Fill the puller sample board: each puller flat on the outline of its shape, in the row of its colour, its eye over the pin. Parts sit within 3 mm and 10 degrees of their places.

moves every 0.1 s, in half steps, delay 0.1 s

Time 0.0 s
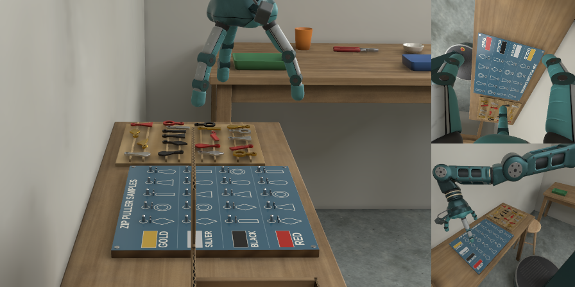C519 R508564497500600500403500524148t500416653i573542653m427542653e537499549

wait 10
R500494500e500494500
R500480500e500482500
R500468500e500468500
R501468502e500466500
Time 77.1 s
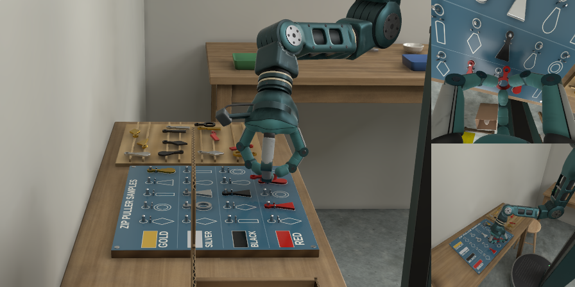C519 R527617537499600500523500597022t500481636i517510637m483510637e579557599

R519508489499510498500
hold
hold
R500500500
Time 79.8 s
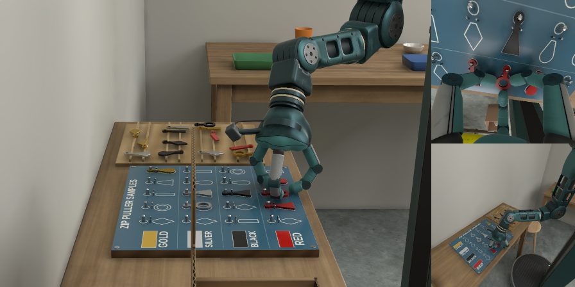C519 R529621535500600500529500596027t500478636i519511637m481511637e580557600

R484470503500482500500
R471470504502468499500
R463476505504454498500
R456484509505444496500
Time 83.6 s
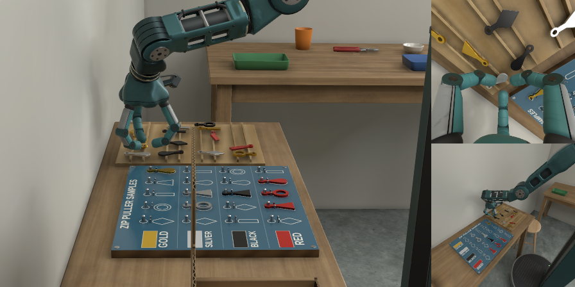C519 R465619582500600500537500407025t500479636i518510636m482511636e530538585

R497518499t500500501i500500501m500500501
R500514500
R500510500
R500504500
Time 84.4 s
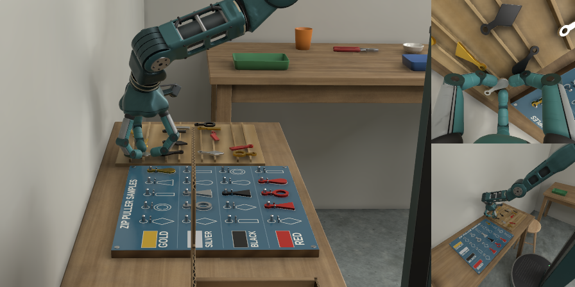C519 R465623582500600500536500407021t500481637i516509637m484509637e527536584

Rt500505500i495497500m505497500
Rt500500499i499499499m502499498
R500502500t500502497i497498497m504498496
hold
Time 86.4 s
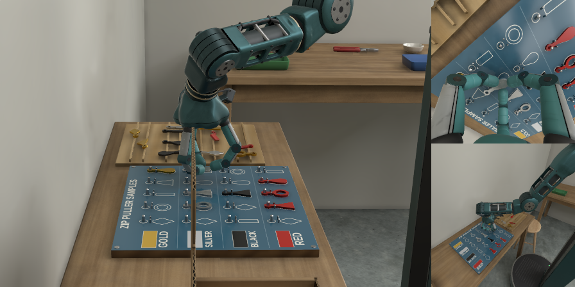C519 R496618548509600500544497410017t500483637i514508636m486508637e548545573

hold
R500500500
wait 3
R500504500500496500500
R500508500500492500500
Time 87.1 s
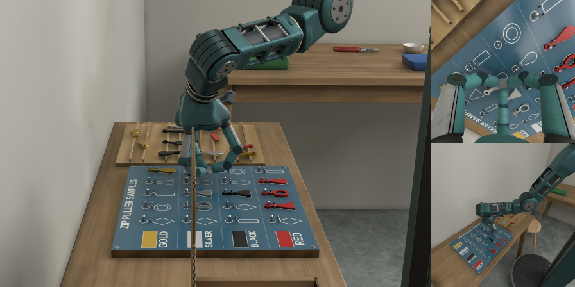C519 R496619548509600500546496411017t500483637i514508636m486508637e548545573

R500514500
R500516500
R500514500
R500510500
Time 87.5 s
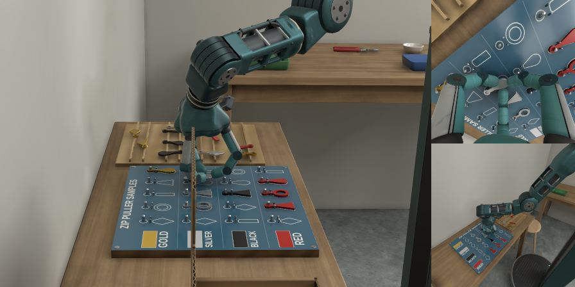C519 R496622548509600501547496412017t500483637i514508636m486508637e548545573

hold
hold
hold
Rt500501499i499499500m501499499
Rt500500499i499500500m501500500
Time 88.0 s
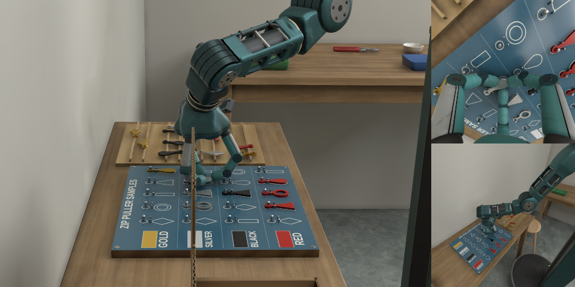C519 R496622547509600500547496412017t500483637i514508637m486508637e548545573

Rt500499500i501501500m499501500
Rt500498500i502501500m498501500
Rt500497501i503502500m497502500
Rt500498500
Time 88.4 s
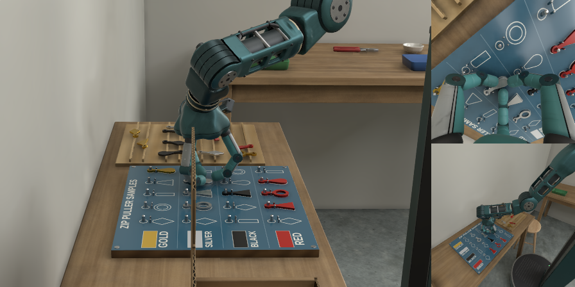C519 R496622547509600500547496412022t500480637i516509637m483510637e548545573

hold
hold
R500496500
R500488500
R495480509501504502500
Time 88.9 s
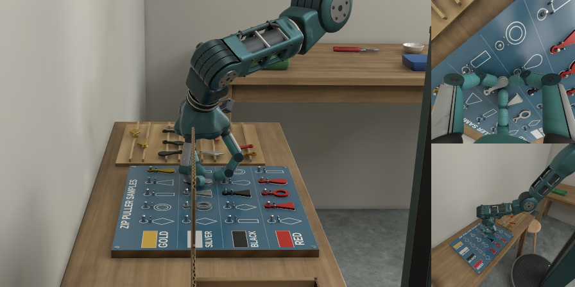C519 R496622547509600500547496412024t500480637i517510637m482510637e548545573

R485472526500512504500
R474470544501522506500
R465476559502532505500
R460486568502538505500
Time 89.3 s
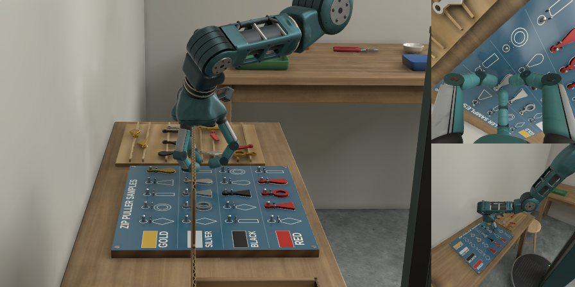C519 R492616554505600500536498407024t500480637i517510637m482510637e547546577

R453494573501542506500
R452500576502544505500
R454504575502544504500
R459508570502540504500
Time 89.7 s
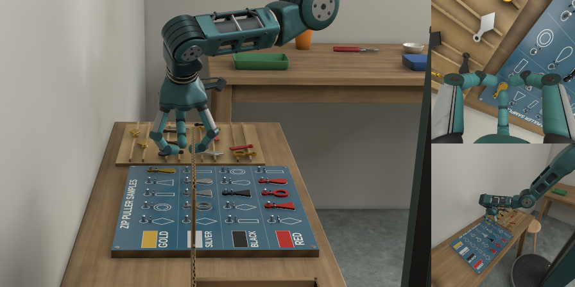C519 R482615570501600500505500400024t500480637i517510637m482510637e539544582

R462512563502534504500
R471512548501526502500
R481510530500516500500
R489506516500508500500
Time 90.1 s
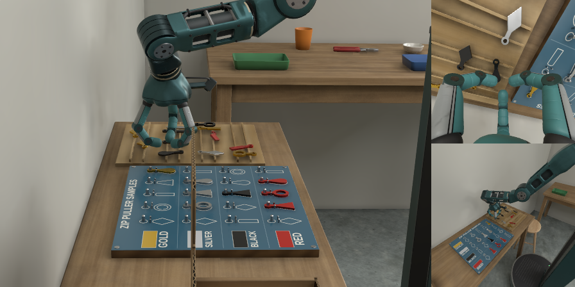C519 R475617582500600500482500402024t500480637i517510637m482510637e531539585

hold
R501500502
hold
hold
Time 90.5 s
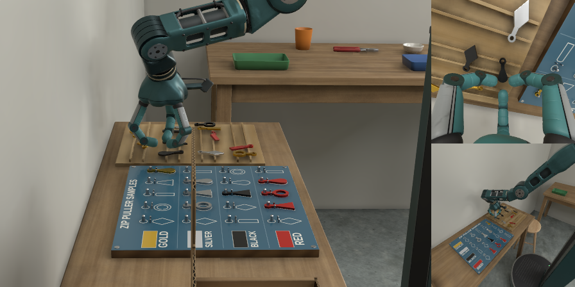C519 R474618584500600500480500402024t500480637i517510637m482510637e530538585

hold
R500508500
R500516500502502499500
R498518501
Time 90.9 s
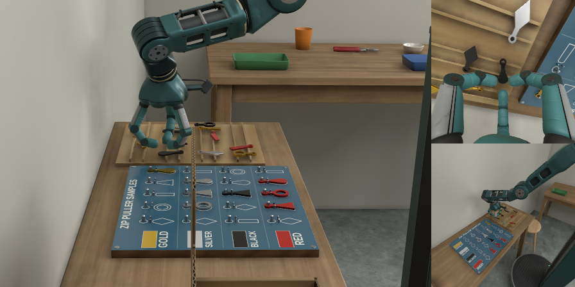C519 R474620584500600500479500402024t500480637i517510637m482510637e529537585

R497518499
R500516500
R500510500
hold
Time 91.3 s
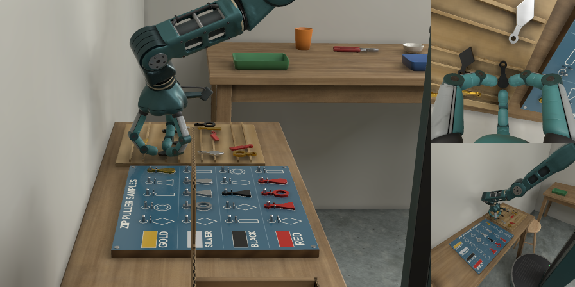C519 R474623584500600500479501402024t500480637i517510637m482510637e526535584

hold
hold
Rt500506500i495497500m505497500
hold
Rt500505500i495497500m505497500
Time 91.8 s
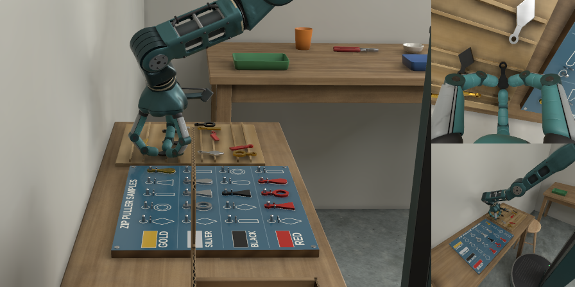C519 R474623584500600500479500402017t500483637i515509637m485509637e526535584

Rt500500499i498499498m502499498
Rt500502498i496498497m503498497
hold
R500496500
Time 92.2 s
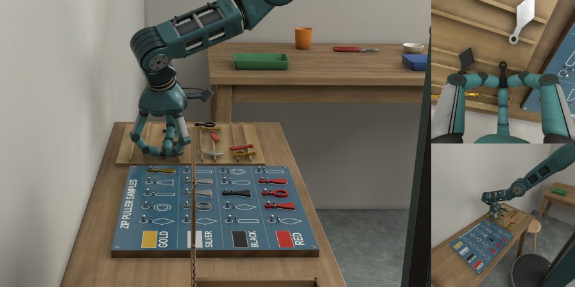C519 R474623584500600500479500402017t500483637i515508637m486508637e526535584

R500488500
R501480497500506500500
R503472492498516501500
R505470487498530501500
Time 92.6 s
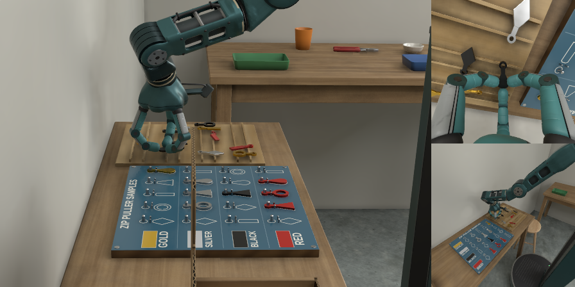C519 R474619583500600500474500404017t500483637i515508637m486508637e528537585

R507476482498542501500
R509484476496554500500
R510490474495562498500
R511494471497570497500
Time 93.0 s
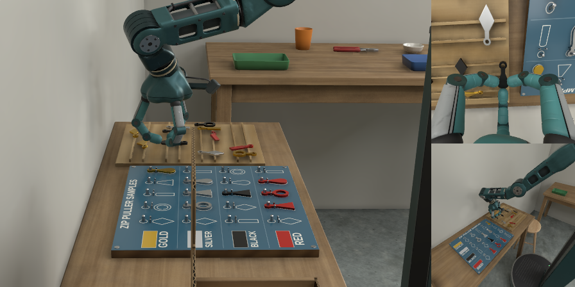C519 R476615578499600498439498420017t500483637i515508637m486508637e525534584

R512496468497576497500
R516500467498578496500
R519500463502582495500
R519500459505582496500t500502498m502499499
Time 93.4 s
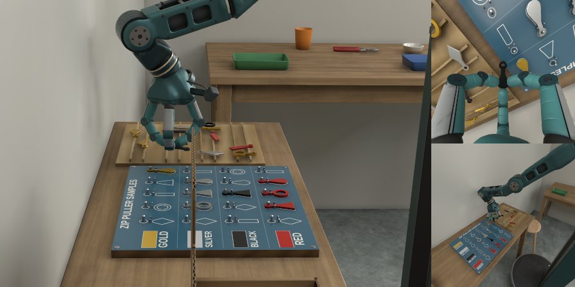C519 R480615571500600498405499468017t500483637i515508637m486508637e520529583

R523500457509582496500
R525498458512582497500
R529496461510582498500
R534498468508582499500
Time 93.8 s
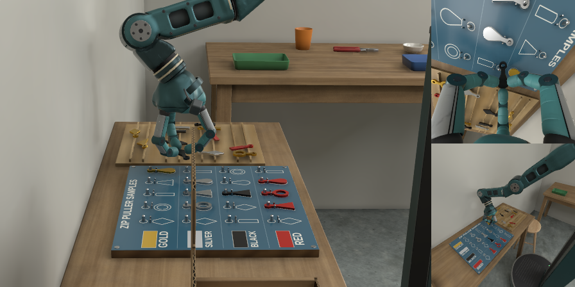C519 R485615562503600505404501528017t500483636i515508637m486508637e525534583

R540498472506584499500
R543498474505582502500
R547500477504582505500
R546500480503584503500
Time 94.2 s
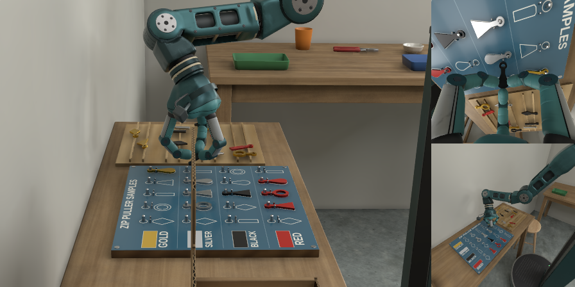C519 R494614556505600507438498578017t500483636i515508637m486508637e542546587

R547500482502584504500
R545500483502582504500
R544502485501578502500
R541502484499572503500i497497497
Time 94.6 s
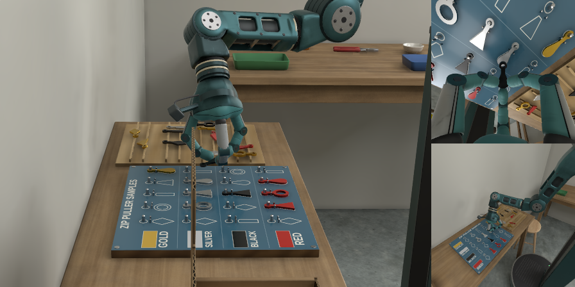C519 R505614551507600504501496600017t500483636i515508637m486508637e560554592

R540504487499566503500
R535506489500558500500
R528510490499548498500
R521514493499534498500
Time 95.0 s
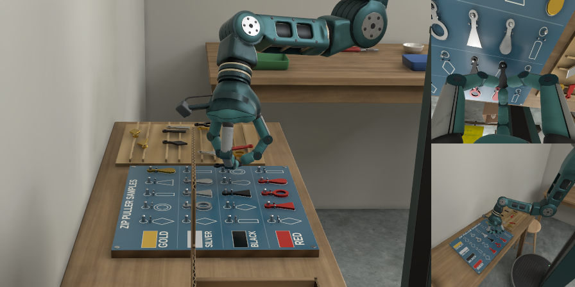C519 R511616549507600501537496593017t500483636i514508637m486508637e571556596

R514516496501520497500
R507512497501510497500
hold
hold
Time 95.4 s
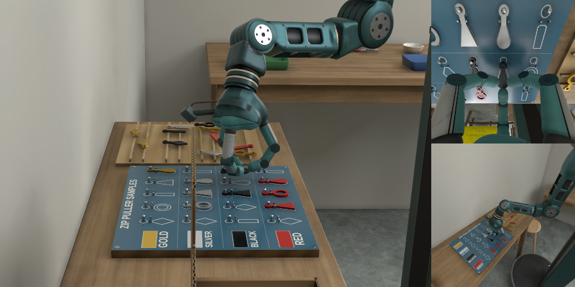C519 R513618548509600501546495588017t500483637i514508637m486508637e573557597

hold
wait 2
R501508502
R501514502
R500516500
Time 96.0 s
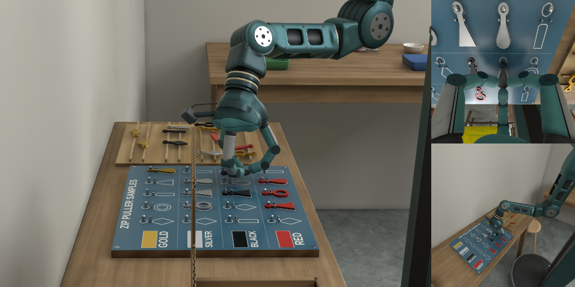C519 R514620549509600501546495589017t500483637i514508637m486508637e573557597

R500514500
R500512500
R500508500
hold
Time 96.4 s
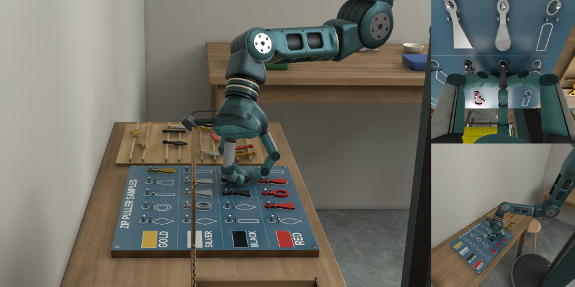C519 R513622549509600501546495589017t500483637i514508637m486508637e573557597

hold
hold
Rt500501500i498498499m501499500
Rt500501500i499500500m501500500
Rt500499500i501501500m499501500
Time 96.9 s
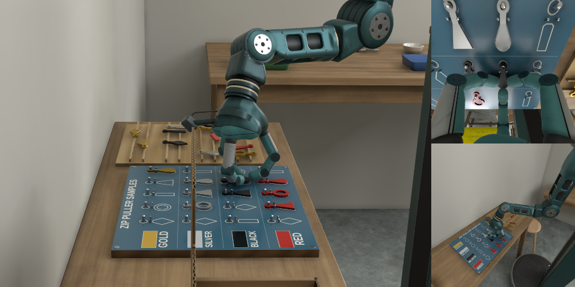C519 R513622549509600501546495589017t500483637i514508637m486508637e573557597

Rt500498500i502501500m498501500
Rt500497500i503502500m497502500
Rt500495500i505503500m495503500
hold
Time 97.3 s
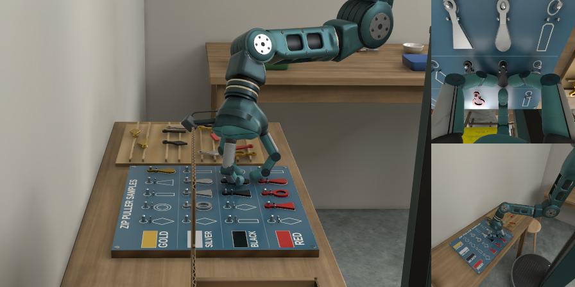C519 R513622549509600501546495589024t500480637i518510637m483510637e573557597

Ri502501500m496502500
hold
Rm498501500
R500496500
R500488500
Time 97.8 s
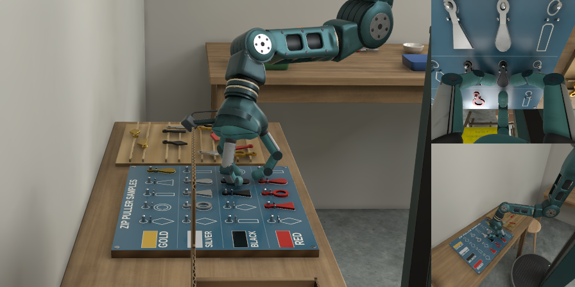C519 R513622549509600501546495589029t500477637i520511637m480512636e573557597

R499480512
R494470531499502503500m501500500
R491470554500504504500
R486476574500506504500
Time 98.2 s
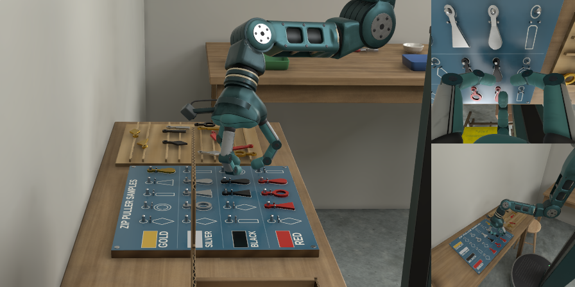C519 R512616555507600500547497588029t500477637i520511637m480512636e576557599

R484486588500506504500
R480492598502508504500
R479498607502508504500
R476500615502508504500
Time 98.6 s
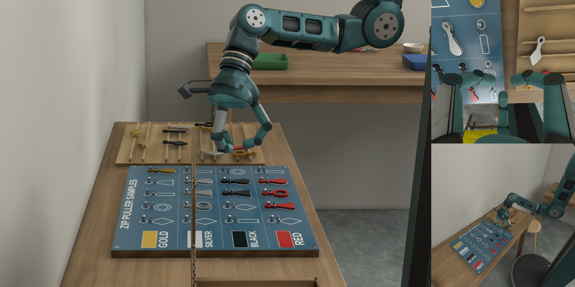C519 R508614576504600499552498585029t500477637i520511637m480511636e580557601

R478502619502510504500
R476502620502510504500
R477502617502510504500
R475502618503510503500
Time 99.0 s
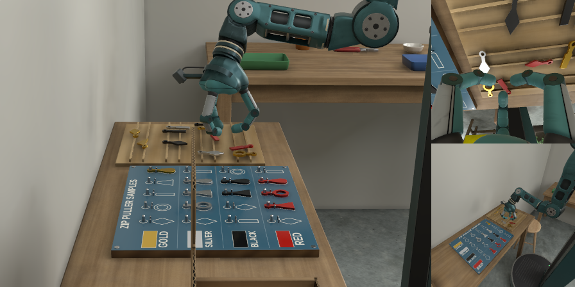C519 R503614602501600499559500581029t500477637i520511637m480511636e577557602

R477504613503508501500
R478506604501508502500
R480508594503508501500
R485510581502506499500
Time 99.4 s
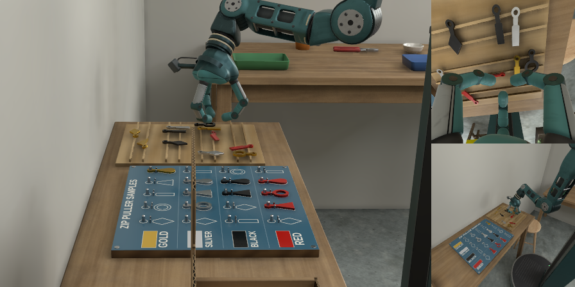C519 R499616624500600499564501577029t500477637i520511637m480511636e569556608

R489510559
R493508538
R495504519503502501500
R499502507
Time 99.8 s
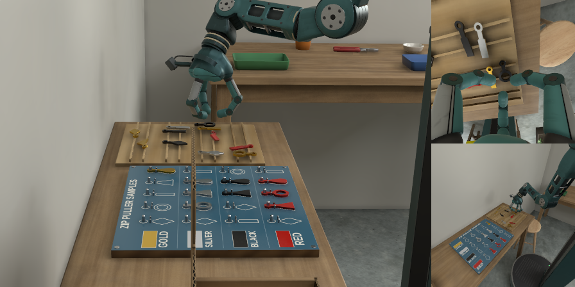C519 R497618634500600500565500576029t500477637i520511637m480511636e564555612

hold
hold
hold
hold
R498508501
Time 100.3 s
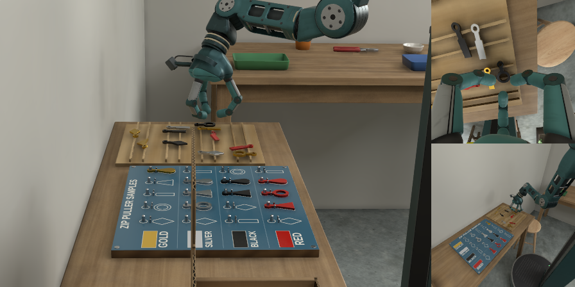C519 R497618634500600500565500576029t500477637i520511637m480511636e564555612

R498516501499500498500
R499520503
R501520502
R500516500
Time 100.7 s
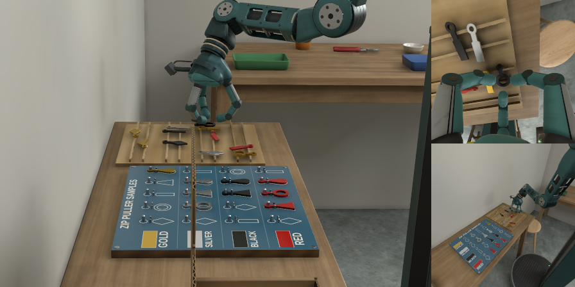C519 R497622634501600500565500576029t500477637i520511637m480511636e563554613

R500508500
R500504500
hold
hold
Rt500503500i497498500m502499500
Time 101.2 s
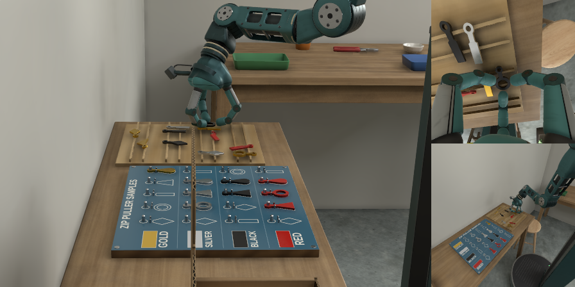C519 R497623634500600500565500576029t500477637i520511637m480511636e563554613

Rt500505500i495497500m504498500
Rm504498500
Rt500504500i495497499m504498500
Rt500500499i498499498m501499499
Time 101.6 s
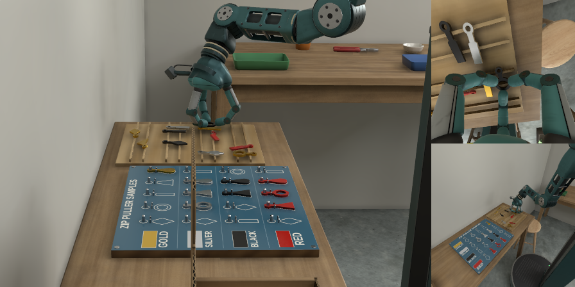C519 R497623634500600500565500576022t500481637i516509637m483510637e563554613

Rt500501498i497498497m503498497
R499500498
R499492498i497498498m503498498
R501484497
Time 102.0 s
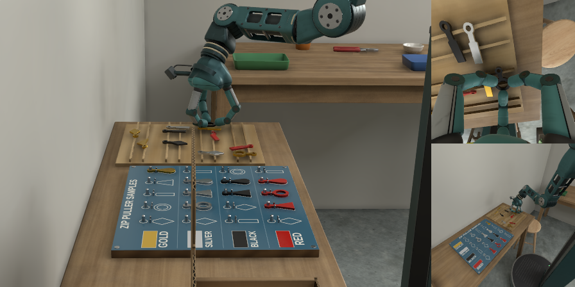C519 R497622634501600500565500576022t500481636i516509636m483510636e563554613

R505476481
R508470457501500502500
R512474433
R518482416
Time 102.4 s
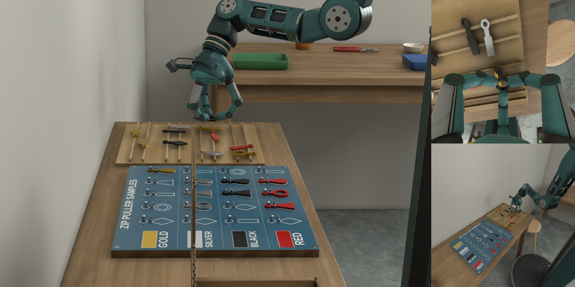C519 R498617626500600500565500576022t500481636i516509636m483510636e568556608

R519490404500498500500
R520494397
R522498390499500498500
R523500387499500498500
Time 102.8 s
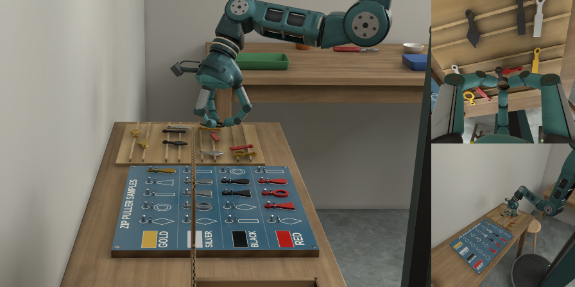C519 R503615604500600501565499576022t500481636i516509636m483510636e578557602

R522500386
R523500387
R521500395499500498500
R520504402
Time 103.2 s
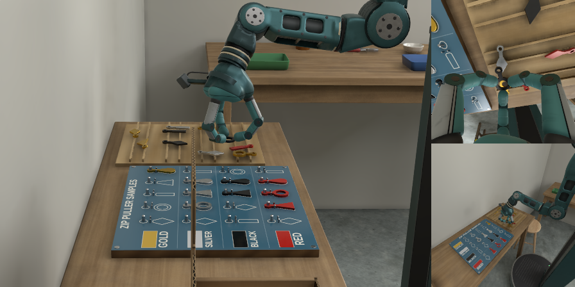C519 R508615579501600502564498577022t500481636i516509636m483510636e584557602

R516508412497498499500
R514512426497498497500
R509512450i498498499
R505510472
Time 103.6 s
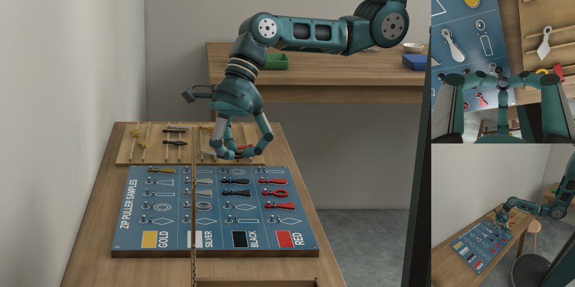C519 R511617564503600501564498577022t500481636i516509636m483510636e582557602

R503506488
hold
hold
hold
